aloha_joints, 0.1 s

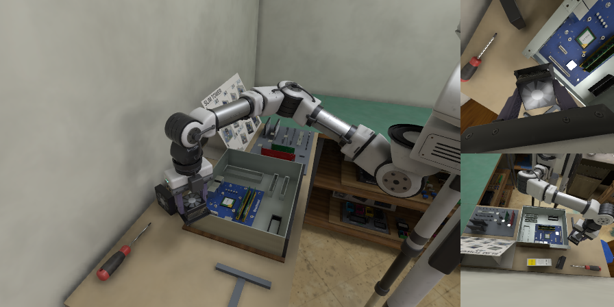R joints 1 108 -88 89 -72 91 101, 623 392 142, 1 1 -100, -21 -98 -1, 56. Torso joints 556. Base. Camera 228 666 623, 56 -61 -56, -73 -68 0
[0.010, 1.891, -1.542, 1.554, -1.256, 1.596, 1.767, 0.51, 0.556, 0.000, 0.000, 0.000]

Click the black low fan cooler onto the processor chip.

[0.165, 1.878, -1.493, 1.675, -1.255, 1.612, 1.534, 0.42, 0.556, 0.000, 0.000, 0.000]
